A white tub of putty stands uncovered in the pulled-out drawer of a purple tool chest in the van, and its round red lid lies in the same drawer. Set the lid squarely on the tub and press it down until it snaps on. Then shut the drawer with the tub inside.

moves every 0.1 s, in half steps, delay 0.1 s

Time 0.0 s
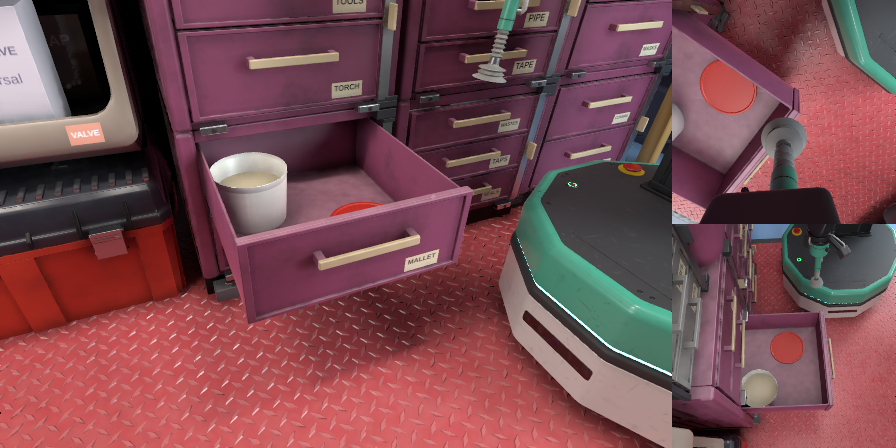C535 R551544392488599493589507454040e594406391

hold
R483502503503496502500
R458508508508488506500
R429514512514480507500
R408520515518476510500
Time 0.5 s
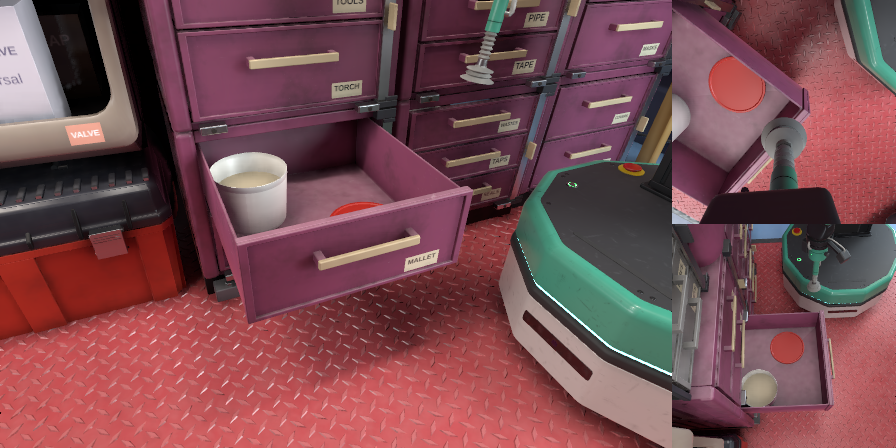C535 R540546394485599499592513464040e589408390

R395520516521472512500
R392522516523470513500
R391520518523470513500
R391522518523470513500
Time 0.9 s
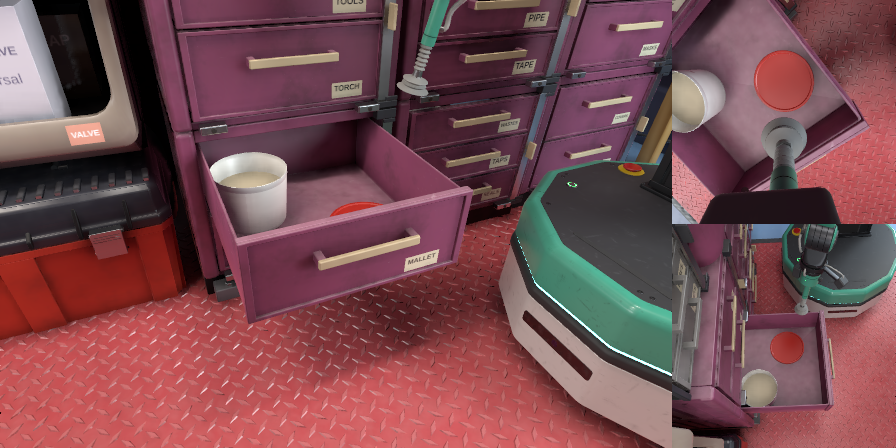C535 R518551397477597510596524487040e580418388

R391520518523470513500
R391520518523470513500
R393520519523470513500
R393520519522470515500
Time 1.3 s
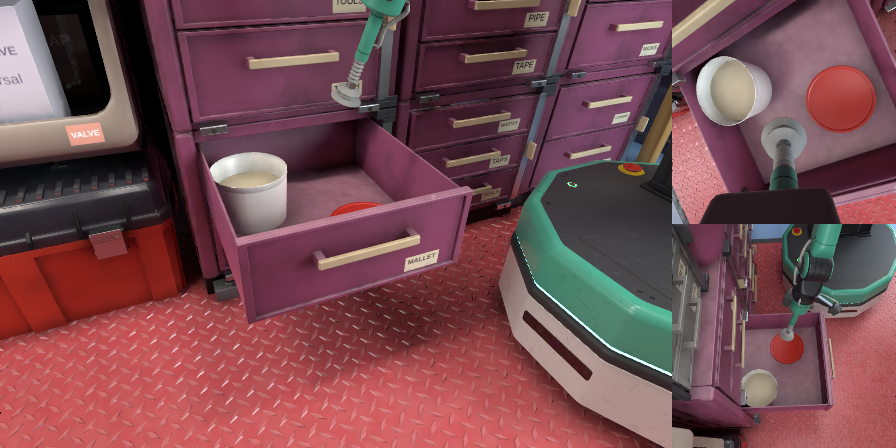C535 R498555400468593518595531509040e572432386

R393526519523470516500
R397534520522470515500
R412550520523472513500
R422566522522472515500
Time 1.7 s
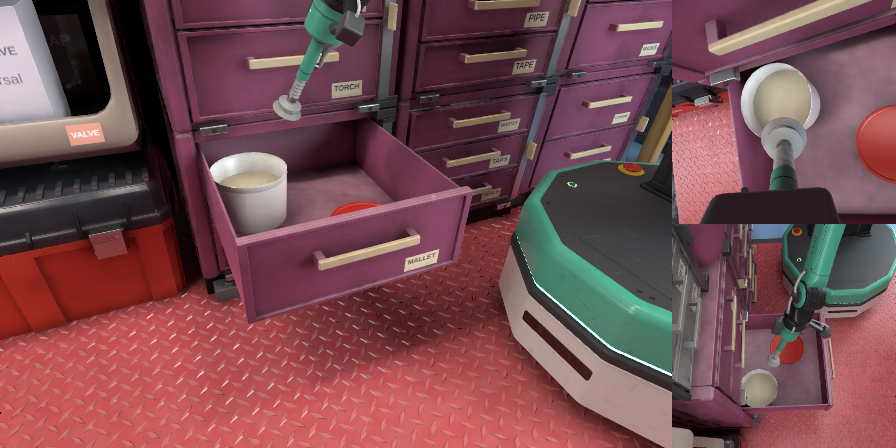C535 R477563404455586524587536534040e566450386

R444568518518476512500
R464558514513480509500
R480536508510488507500
R495516504504494505500
